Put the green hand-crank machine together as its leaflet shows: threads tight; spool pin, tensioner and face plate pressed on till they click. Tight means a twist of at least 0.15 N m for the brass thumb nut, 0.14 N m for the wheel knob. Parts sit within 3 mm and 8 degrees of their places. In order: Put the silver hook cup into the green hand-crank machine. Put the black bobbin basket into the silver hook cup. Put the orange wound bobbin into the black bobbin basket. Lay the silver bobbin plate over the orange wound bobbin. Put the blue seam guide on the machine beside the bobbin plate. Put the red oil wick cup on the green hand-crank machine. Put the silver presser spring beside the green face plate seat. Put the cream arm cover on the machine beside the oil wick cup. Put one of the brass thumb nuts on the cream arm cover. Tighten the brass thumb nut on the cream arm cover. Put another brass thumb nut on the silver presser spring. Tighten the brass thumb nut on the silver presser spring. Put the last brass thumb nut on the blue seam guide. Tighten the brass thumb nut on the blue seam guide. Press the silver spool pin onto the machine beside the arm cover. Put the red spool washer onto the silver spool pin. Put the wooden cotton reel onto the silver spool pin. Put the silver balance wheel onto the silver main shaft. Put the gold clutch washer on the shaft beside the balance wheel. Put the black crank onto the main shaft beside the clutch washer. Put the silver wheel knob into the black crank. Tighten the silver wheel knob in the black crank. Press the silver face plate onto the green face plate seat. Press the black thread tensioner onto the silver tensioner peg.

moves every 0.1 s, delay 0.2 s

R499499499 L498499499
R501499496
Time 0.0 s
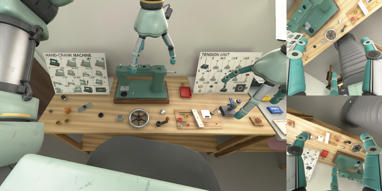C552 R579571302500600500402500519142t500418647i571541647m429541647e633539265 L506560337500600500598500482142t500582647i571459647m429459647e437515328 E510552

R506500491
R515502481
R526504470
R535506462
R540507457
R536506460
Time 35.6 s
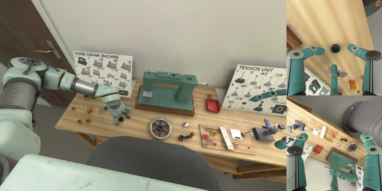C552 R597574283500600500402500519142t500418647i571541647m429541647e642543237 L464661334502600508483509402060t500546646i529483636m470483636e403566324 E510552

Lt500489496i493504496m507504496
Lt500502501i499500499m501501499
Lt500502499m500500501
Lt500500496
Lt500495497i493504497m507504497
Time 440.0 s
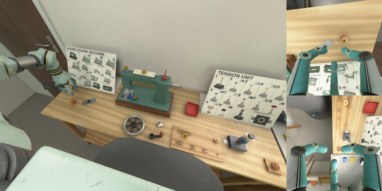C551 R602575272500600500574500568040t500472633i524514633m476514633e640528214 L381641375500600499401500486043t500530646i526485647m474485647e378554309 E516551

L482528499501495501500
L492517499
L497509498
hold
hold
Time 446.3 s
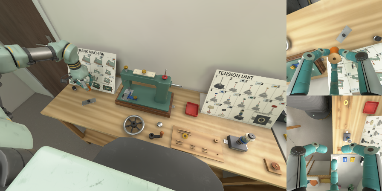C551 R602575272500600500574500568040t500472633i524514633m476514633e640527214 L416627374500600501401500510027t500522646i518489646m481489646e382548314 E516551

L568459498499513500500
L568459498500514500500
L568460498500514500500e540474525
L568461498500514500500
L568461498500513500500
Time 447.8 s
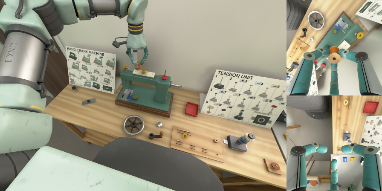C551 R602575272500600500574500568040t500472633i524514633m476514633e639528213 L496585372500600500421500561027t500522646i518490647m481489646e433523335 E516551

L571483498501511500500
L566489497501508499500
L551498497500505499500
L535505498
L518508499
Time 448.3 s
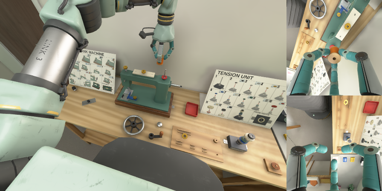C551 R602576272500600500574500568040t500472633i524514633m476514633e639528213 L524578371500600500431500572027t500522646i518490647m481489646e461519334 E516551

L507507499
hold
hold
L498499498501500500500
hold
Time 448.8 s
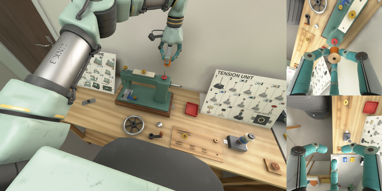C551 R602575272500600500574500568040t500472633i524514633m476514633e639527214 L531581371501600500432501573027t500522646i518490647m481489646e471522333 E516551

hold
L498499499
hold
hold
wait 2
L497499498
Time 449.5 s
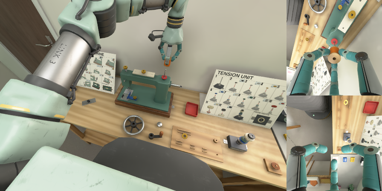C551 R602575272500600500574500568040t500472633i524514633m476514633e639527214 L531581371500600500432500573027t500522646i518490647m481489646e470522333 E516551

L496499498
hold
L497499499
hold
Li489507494m510506496
hold
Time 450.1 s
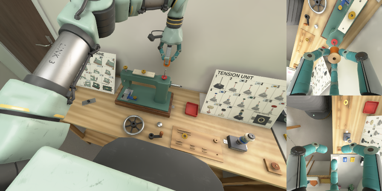C551 R602575272500600500574500568040t500472633i524514633m476514633e639527214 L530581371500600500432500573027t500522646i518490647m481489646e470522333 E516551

hold
L498501498
L498503498
L498505499499500500500
L498506499
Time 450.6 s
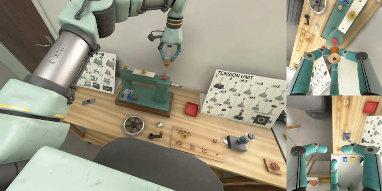C551 R602575272500600500574500568040t500472633i524514633m476514633e639527214 L530581371500600500432500573027t500522646i518490646m481490646e470522333 E516551

L498506499499500501500
L498507499
L498507499
L498507499
L498507499
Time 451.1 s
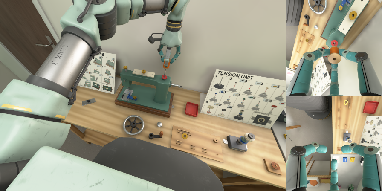C551 R602575272500600500574500568040t500472633i524514633m476514633e639527214 L530584371499600499432500573027t500522646i518490646m481490646e470524334 E516551

L498506499
L498507499
L498507499499500500500
L498507498
L499506498
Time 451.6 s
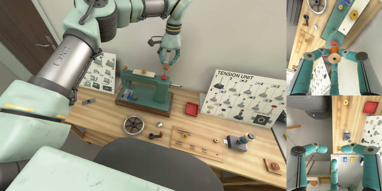C551 R602575272500600500574500568040t500472633i524514633m476514633e639527214 L530587371499600499432500573027t500522646i518490646m481490646e470526334 E516551

L499506498t500491496i490506495
L499506499
L498505499
hold
hold
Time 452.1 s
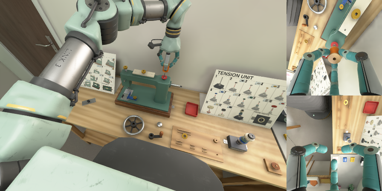C551 R602575272500600500574500568040t500472633i524514633m476514633e639527214 L530590371499600498432501573027t500522646i518490646m480490646e470527335 E516551

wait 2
L498502498
L499507498
L499514499
L499520499
L499521499
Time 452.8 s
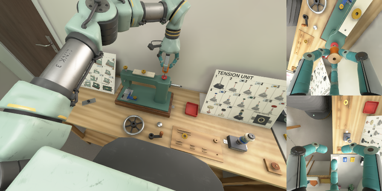C551 R602575272500600500574500568040t500472633i524514633m476514633e639527214 L530591371499600498432501573027t500522646i518490646m480490646e470528335 E516551

L498520499
L498515499
L498509499
hold
hold
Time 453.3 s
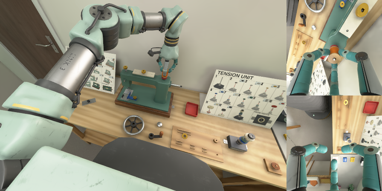C551 R602575272500600500574500568040t500472633i524514633m476514633e639527213 L530599371499600498432501573027t500522646i518490646m481490646e470533336 E516551

Li491507495m511505495
hold
hold
Lt500494498i493505497m507504497
Lt500498499i498501499m502501499
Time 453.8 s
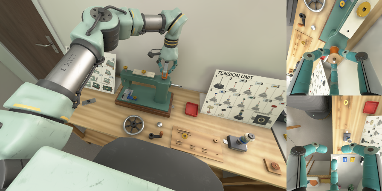C551 R602575272500600500574500568040t500472633i524514633m476514633e639527214 L530600372499600498432501573027t500521646i519490646m481489646e470534336 E516551

Lt500501500i500499500m499500500
Lt500502500i501499500m498499500
Lt500503500i502499500m497499500
Lt500504500i503498500m497498500
Lt500502500i503498500m497499500
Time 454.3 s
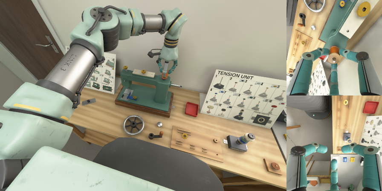C551 R602575272500600500574500568040t500472633i524514633m476514633e639527214 L530600372499600498432501573031t500524646i520488647m479488646e470534336 E516551

Lt500502500i503498500m498499500
hold
L498497498
L498493498t500501500
L498485498
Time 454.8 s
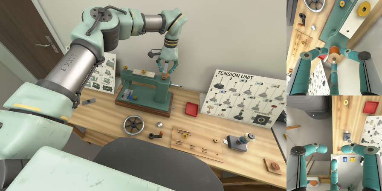C551 R602575272500600500574500568040t500472633i524514633m476514633e639527214 L530601372499600498432501573039t500527646i524486647m476486646e470534336 E516551

L499476499
L499468499
L499465498
L498470498
L498478498
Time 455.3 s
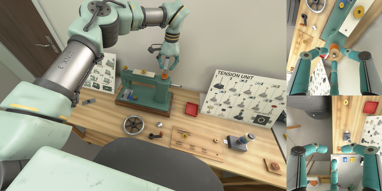C551 R602575272500600500574500568040t500472633i524514633m476514633e639527213 L531594372499600498432501573039t500528646i524486647m476486646e470530335 E516551

hold
hold
hold
hold
hold
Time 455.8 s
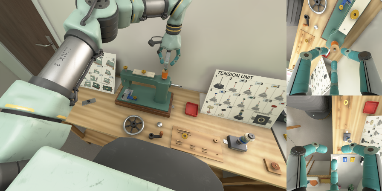C551 R602575272500600500574500568040t500472633i524514633m476514633e639527214 L530587371499600498432501573039t500528646i524486647m476486646e471526334 E516551

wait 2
L493496495
L485493491
L471488483
L458484476
L446481469
L440480465
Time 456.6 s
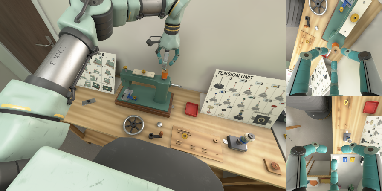C551 R602576272500600500574500568040t500472633i524514633m476514633e639527213 L527586369499600498432500573039t500528646i524486647m476486646e466524335 E516551

L436481464500500500500
L435483464
L434486464
L434489464
L433491465
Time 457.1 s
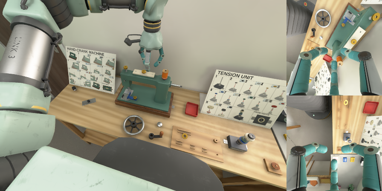C551 R602575272500600500574500568040t500472633i524514633m476514633e639528214 L506579358499600499432500573039t500528646i524486647m476486646e439517334 E516551

L432494465500500500500
L432496465
L432497465
L433497465
L433498465e439510461
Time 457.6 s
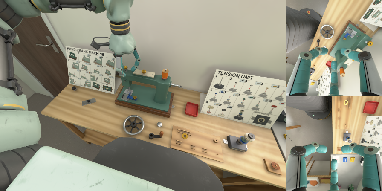C551 R602575272500600500574500568040t500472633i524514633m476514633e639528214 L480576345500600500432500573039t500528646i524486647m476486646e412516326 E516551

L434498465e441513457
L434499465
L436499465
L441499467
L452499472
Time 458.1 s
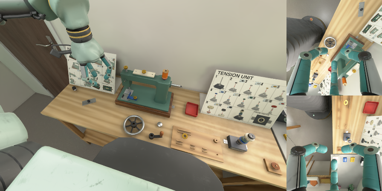C551 R602575272500600500574500568040t500472633i524514633m476514633e639528214 L454575333500600500432500573039t500528646i524486647m476486646e387520311 E516551

L466499479
L480499488
hold
hold
hold
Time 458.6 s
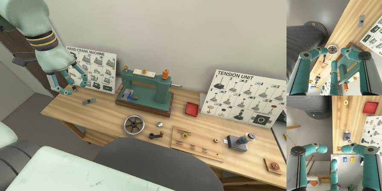C551 R602575273500600500574499568040t500472633i524514633m476514633e640527214 L436575323500600500432500573040t500528646i524486647m476486646e373530297 E516551

hold
hold
hold
hold
hold
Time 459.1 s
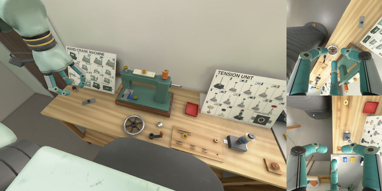C551 R602575273500600500574500568040t500472633i524514633m476514633e640527214 L435575323500600499432500573040t500528646i524486647m476486646e372530296 E516551

L501498499
hold
hold
hold
hold
Rt500498502i502501502m498501502
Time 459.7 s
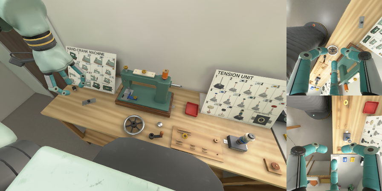C551 R602575273500600500574500568040t500472633i524514633m476514633e640527214 L435575323500600499432500573040t500528646i524486647m476486646e372530296 E516551

Rt500487510i512507510m489507510
Rt500470515i529516515m472516515
Rt500458511i538521511m463522511
Rt500465504i533519503m467519503
Rt500477499i520512499m480512499
Rt500489498m491505498
hold
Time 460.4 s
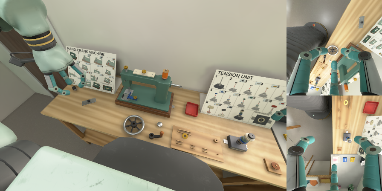C551 R602575273500600500574500568127t500429649i562536648m438536648e640527214 L435575323500600499432500573040t500528646i524486647m476486646e372530296 E516551

hold
hold
R494503501500499500500t500512500i492496500m507496500
R487508505500497500500i489494500m511494500
R474517511500494500500t500511499m510494500
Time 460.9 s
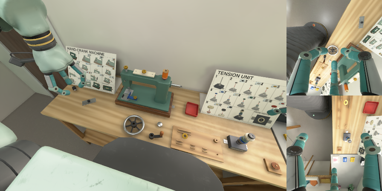C551 R602575273500600500574500568142t500418647i571541647m429541646e640527214 L435575323500600499432500573040t500528646i524486647m476486646e372530296 E516551

R462524517500491500500t500507499i492495499m510494500
R452531522500488500500t500505500i491495499m510494500
R446535524500486501500t500505500i491494500m510494500
R442537525500485501500t500505500i490494500m510494500
R441538525500485501500t500507500i490494500m510494500
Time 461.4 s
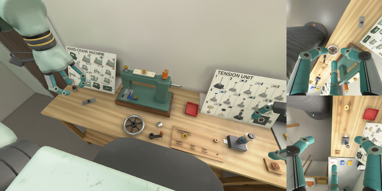C551 R593582278501600500568499573113t500435647i556532647m446532647e638524225 L435575323499600500432500573040t500528646i524486647m476486646e372530297 E516551

R440538524501485501500t500508500i490494500m510494500
R440538524501484501500t500508500i490494500m510494500e465504581 L500499498
R440537524501484502500t500508500i490494500m510494500
R440537525501484502500t500508500i490494500m511494500
R440536525500485501500t500509500i489494500m509495500
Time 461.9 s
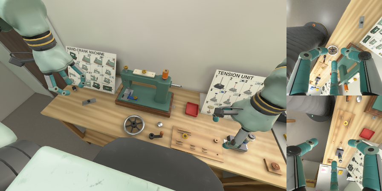C551 R571597288501600500552500585082t500445647i541524647m461523647e630521255 L435575323499600499432500573040t500528646i524486647m476486646e372530296 E516551

R440536525500485501500t500512500i495498500m505497500
R440536525501485501500t500512500i495498500m503498500
R440536525501484501500t500511500
R441536525501484501500t500502499i493496498m506497498
R441535525501484501500t500503500i499499500m501500500
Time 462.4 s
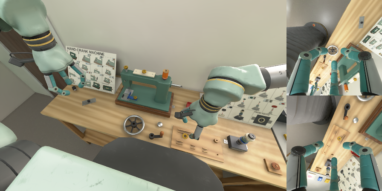C551 R548611299501600499533500594054t500461647i529517647m472516647e611528284 L435575322500600499432500573040t500528646i524486647m476486646e372530296 E516551

R442535525501485501500t500504499i497497499m503498499
R442535525501485501500t500509498i492495497m508495497
R442536525500485501500t500501500i501500500m499500500
R442537525500485501500i504503501m495503501
R443537525500485501500i506504502m494504502
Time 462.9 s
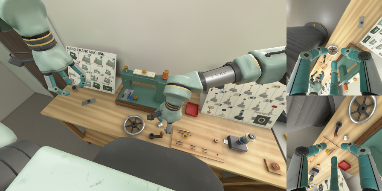C551 R525626309500600500513500599039t500470645i523513645m477513645e588538301 L436575322500600499432500573040t500528646i524486647m476486646e373530296 E516551

R443538525501485500500
R444538525501484500500
R445539525501484501500
R450539522501486501500
R457538519501488501500
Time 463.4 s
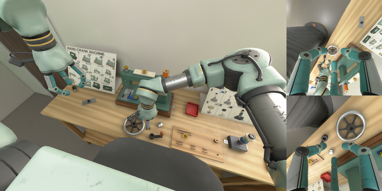C551 R502641320500600499492501600046t500469646i527516646m473516646e564550309 L436575322500600499432500573040t500528646i524486647m476486646e373529296 E516551

R469533514501491501500
R481526508
R491517504
R497509501501499500500
R500504499501499500500
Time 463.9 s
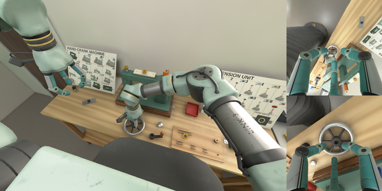C551 R487655328500600499477501597046t500469646i527516646m473516646e547563309 L436575322500600499432500573040t500528646i524486647m476486646e373529296 E516551

hold
hold
hold
hold
hold
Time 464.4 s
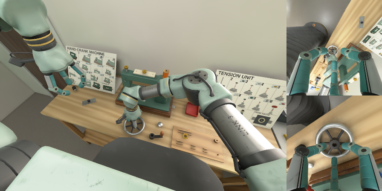C551 R486658329500600500476500597046t500469646i527516646m473516646e545565308 L436575322500600499432500573040t500528646i524486647m476486646e373529296 E516551

hold
R500501499
R500505499
R500513500e499518496
R500520500e497526495
R501523499e498529494
R501523499
R501518499
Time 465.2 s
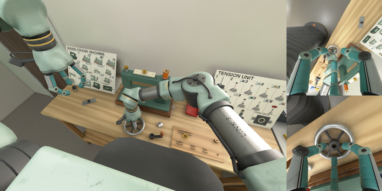C551 R486662329500600500476500597047t500469646i527516646m473516646e544569308 L436575322500600499432500573040t500528646i524486647m476486646e373529296 E516551

R501512499
hold
R500502499
hold
hold
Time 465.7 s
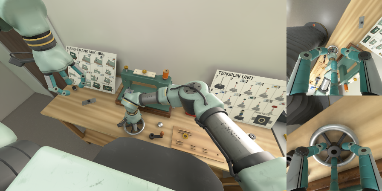C551 R486669329500600500476500597047t500469646i527516646m473516646e544576306 L436575322500600499432500573040t500528646i524486647m476486646e373529296 E516551

hold
Rt500504500i496497500m504497500
hold
Rt500504500i496497500m504497500
Rt500504500i496498500m504498500
Rt500504500i496498500m504498500
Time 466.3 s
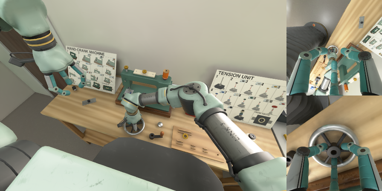C551 R486669329500600500476500597040t500472646i524514647m476514647e543576306 L436575322500600499432500573040t500528646i524486647m476486646e373529296 E516551

Rt500499500i496498500m501500500
Rt500503499i495497498m505497498
R501499499t500510496i488493494m513493494
Rt500515494i483490491m518490491
Rt500511496i487492494m514492494
Rt500511496i487492494
Rm513491494
Ri486492493m514491493
Rt500512496
Ri485491493
Rt500513495m515490492
Ri485490492
Ri484490492m516489492
R501496498t500514495
R501492498t500514494i483490491
R502485499501500501500i483489491m517489491
R505475500502500503500t500516493i482488490m518488490
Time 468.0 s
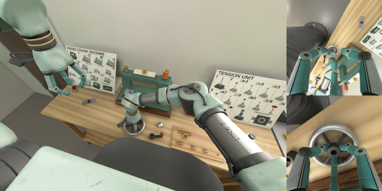C551 R486669329500600500476500597032t500475646i520512646m480512646e543576306 L436575322500600499432500573040t500528646i524486647m476486646e373529296 E516551

R511463502504501507500
R520453503506501511500
R529449504508500516500
R536449505509500520500
R541453504510500522500
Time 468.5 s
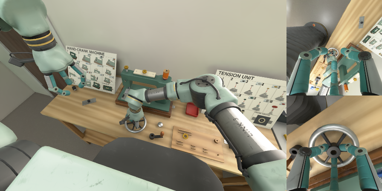C551 R489659330493600504477494597032t500475646i520511646m479512646e552570308 L436575322500600499432500573040t500528646i524486647m476486646e373529296 E516551

R545457503510500523500
R549461502511500522500
R552467501511500522500
R556475500511500522500
R557483500511500522500
